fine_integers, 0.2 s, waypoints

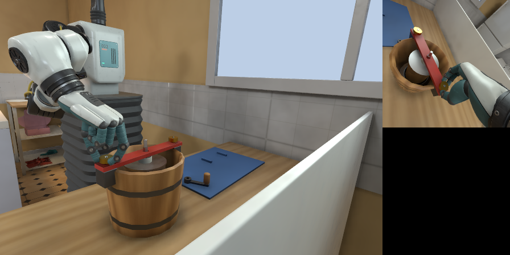R 586 -309 198, -1 0 -100, 77 64 -1, 19, tips 14 30 124, 24 65 125, 6 63 125, -10 42 56, -22 42 51. Base. Camera 986 -513 366, -62 75 -23, 76 65 4
58640,-30924,19759,-13387,-28371,60,1856,1411,3018,12381,2384,6490,12480,582,6258,12477,-1032,4203,5643,-2200,4172,5100,0,0,0

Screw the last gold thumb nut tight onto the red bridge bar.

58660,-30770,19762,-15327,-27355,48,376,1945,5885,11193,2126,4970,11974,504,5012,11910,-1068,4233,5617,-2170,4185,5073,-15,14,1
